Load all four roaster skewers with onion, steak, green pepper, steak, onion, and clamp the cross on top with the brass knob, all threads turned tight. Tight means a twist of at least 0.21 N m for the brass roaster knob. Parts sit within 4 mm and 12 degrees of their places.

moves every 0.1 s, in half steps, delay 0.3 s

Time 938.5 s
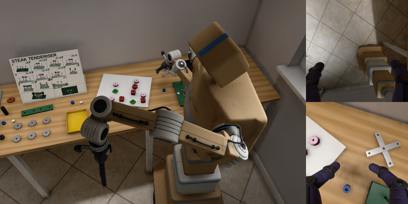C551 R515804566475588540584500554053t500461646i500531647e576776500 L457725357500600500492500600126t500575646i500426647e513662358

R405498448496486499500t500503499i500497499
R402496448496488499500t500502500i500502500
R402496448495490497500t500502500
R402496448495492497500
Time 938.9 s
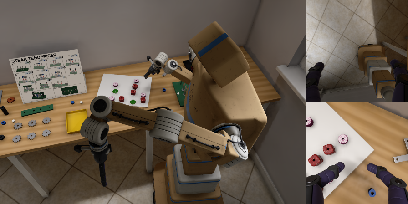C551 R494805555472590534577500564043t500468646i500527646e569775514 L457725357500600500493500600126t500575646i500426647e513662358

R401496450495496497500
R401498450495500497500
R402502448495506497500
R403504450496512499500
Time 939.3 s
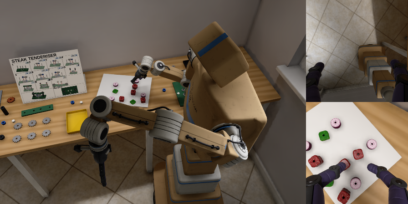C551 R472806543473592530573500568041t500471646i500528646e550773520 L457725357500600500493500600126t500575646i500426647e513662357

R407508452496520499500
R413514457497524498500
R434522469498520499500
R459528481497512500500
